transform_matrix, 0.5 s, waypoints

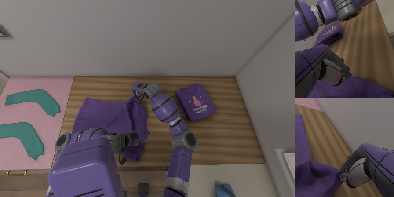R 685 -62 87, 5 4 -100, 80 60 6, 0, tips 17 47 121, 22 60 126, 5 56 124, -13 53 122. L 392 -82 94, 2 -3 -100, -48 88 -4, 0, tips 15 -52 121, 24 -51 124, 4 -51 124, -12 -51 122. Base. Camera 238 -102 903, 46 -3 -89, -1 -100 3
right matrix: -0.597 0.801 0.048 0.685 0.802 0.596 0.036 -0.062 0.001 0.060 -0.998 0.087; gripper: 0.000; thumb: 0.017 0.047 0.121; index: 0.022 0.060 0.126; middle: 0.005 0.056 0.124; ring: -0.013 0.053 0.122
left matrix: -0.876 -0.483 0.018 0.392 -0.483 0.875 -0.031 -0.082 -0.001 -0.036 -0.999 0.094; gripper: 0.000; thumb: 0.015 -0.052 0.121; index: 0.024 -0.051 0.124; middle: 0.004 -0.051 0.124; ring: -0.012 -0.051 0.122
base: 0.000 0.000 0.000

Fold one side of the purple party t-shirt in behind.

right matrix: -0.590 0.806 0.055 0.697 0.808 0.588 0.041 -0.061 0.001 0.068 -0.998 0.102; thumb: 0.019 0.068 0.110; index: 0.020 0.040 0.117; middle: 0.005 0.048 0.121; ring: -0.013 0.052 0.122
left matrix: -0.880 -0.475 0.018 0.397 -0.475 0.879 -0.031 -0.085 -0.001 -0.036 -0.999 0.112; thumb: 0.019 -0.074 0.109; index: 0.020 -0.038 0.118; middle: 0.005 -0.043 0.120
